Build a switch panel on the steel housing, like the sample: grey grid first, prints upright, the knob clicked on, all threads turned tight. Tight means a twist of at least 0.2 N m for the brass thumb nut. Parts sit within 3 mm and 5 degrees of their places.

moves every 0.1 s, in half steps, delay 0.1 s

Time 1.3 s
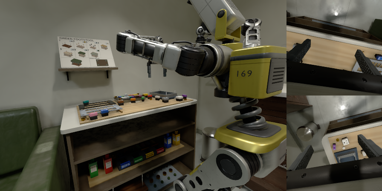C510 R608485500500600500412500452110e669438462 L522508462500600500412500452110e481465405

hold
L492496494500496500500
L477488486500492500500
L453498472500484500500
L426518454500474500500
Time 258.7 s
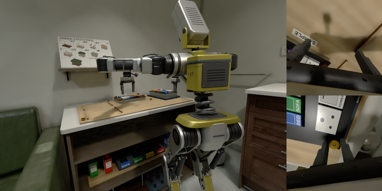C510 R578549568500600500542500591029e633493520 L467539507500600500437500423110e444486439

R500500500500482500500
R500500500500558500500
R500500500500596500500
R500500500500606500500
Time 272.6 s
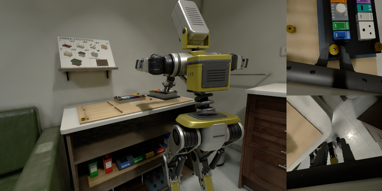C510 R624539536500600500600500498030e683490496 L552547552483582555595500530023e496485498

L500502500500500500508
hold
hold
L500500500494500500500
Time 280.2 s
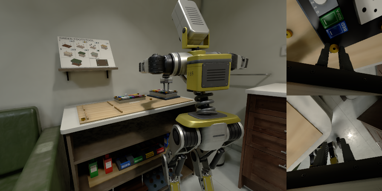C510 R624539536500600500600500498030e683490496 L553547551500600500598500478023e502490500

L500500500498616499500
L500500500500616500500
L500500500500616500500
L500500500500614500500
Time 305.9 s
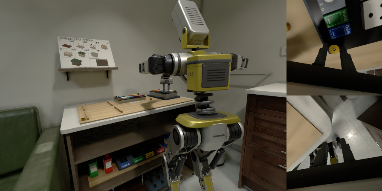C510 R624539536500600500600500498030e683490496 L553549551500600500599500513030e502491500

L500500500500396500500
L500500500499410502470
L500500500499482502500
L500500500500558500500
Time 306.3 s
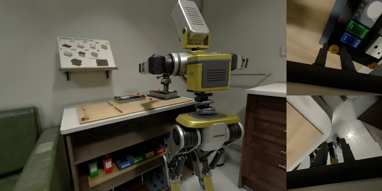C510 R624539536500600500600500498030e683490496 L553549551500600500570500572029e503491500

L500500500500598500500
L500500500500608500500
L501500498500608500500
L500500500500606500500
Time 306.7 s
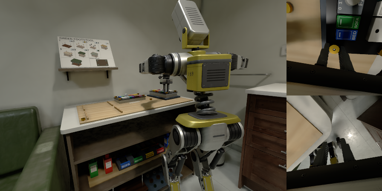C510 R624539536500600500600500498030e683490496 L553549551499600500596501529023e503491500

L500500500500606500500
L500500500500600500500
L500500500500564500500
L500500500498524499500
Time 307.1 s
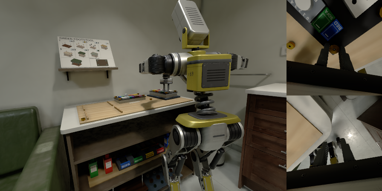C510 R624539536500600500600500498030e683490496 L553549551499600500590501456024e503491500

hold
L500500500500500500500
L500500500500500500509
hold
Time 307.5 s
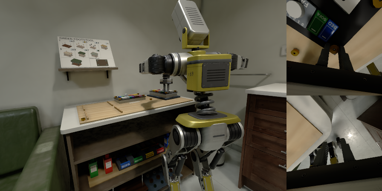C510 R624539536500600500600500498030e683490496 L553549551500600500585500447022e503491500

hold
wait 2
L500492500
L500484500
L500470500
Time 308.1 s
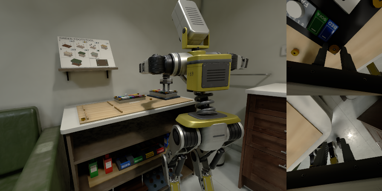C510 R624539536500600500600500498030e683490496 L553549551500600499585500447031e503491500

L500460500
L500462500
L500470500
L500484500
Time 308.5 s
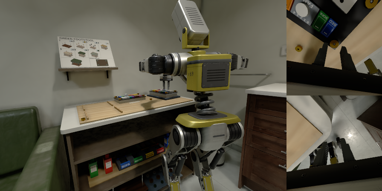C510 R624539536500600500600500498030e683490496 L553541551500600500585500447031e503487500

hold
hold
hold
B500500503
B500500509
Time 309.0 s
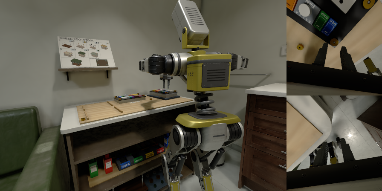C510 R624539536500600500600500498030e683490496 L553539551500600500585500447031e503486500

B500500515
B500500521
B500500527
L498500499 B500500534
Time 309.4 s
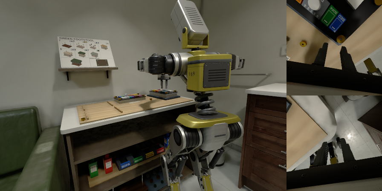C510 R618539539500600500600500503030e680490500 L546539550500600500587500451031e500486497

R497500501 B500500539
B500500545
B500500550
B500500555
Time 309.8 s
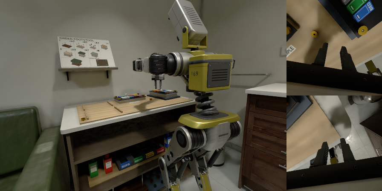C510 R603539543500600500599500516030e670490512 L531539545500600499593500462031e492486488

B500500559
L498500499 B500500564
B500500568
R498500499 B500500571
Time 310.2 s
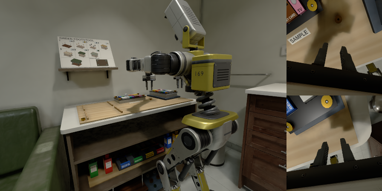C510 R581539546500600500594500534030e653490527 L509539535500600499598500480031e482486472

B500500574
B500500578
B500500580
B500500582
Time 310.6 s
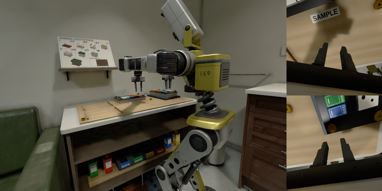C510 R553539545501600500584500554030e628490542 L485539517500600499600500503031e473486450

B500500584
B500500585
B500500585
B500500585
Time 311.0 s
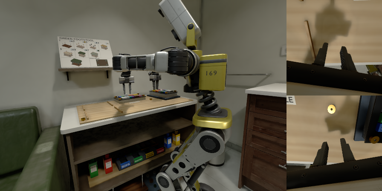C510 R523539535501600500568500574030e596490552 L465539492500600500596500528031e470486424

B500500585
B500500584
B500500583
B500500581
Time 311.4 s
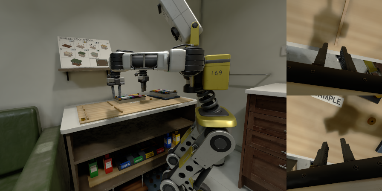C510 R496539518501600500547500588030e563490553 L451539462500600500586500552031e474486397

B500500579
B500500577
B500500574
B500500570
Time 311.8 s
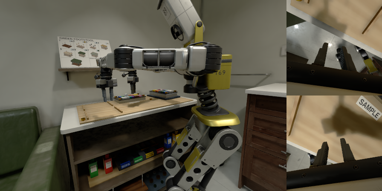C510 R476539497500600500525500597030e532490547 L446539431500600500571500570031e483486374

B500500566
B500500562
B500500558
B500500553
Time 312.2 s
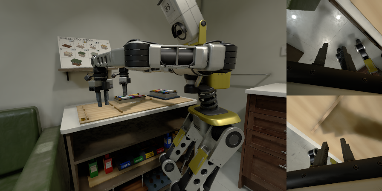C510 R465539479500600500507499600030e509490536 L446539409500600500558500582031e495486356

B500500547
B500500542
R501500503 L499500502 B500500537
B500500531
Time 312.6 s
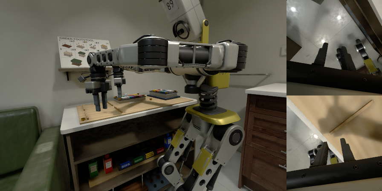C510 R458539461500600501491499600030e493490525 L450539388500600500544500590031e506486345

B500500525
B500500519
B500500513
R499500502 L499500502
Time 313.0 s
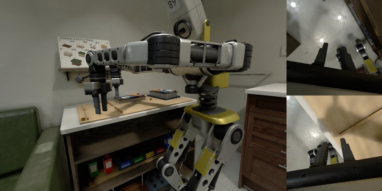C510 R455539453500600501484500599030e485490518 L453539380500600500537500593031e512486340

hold
hold
hold
R498498499500500500512
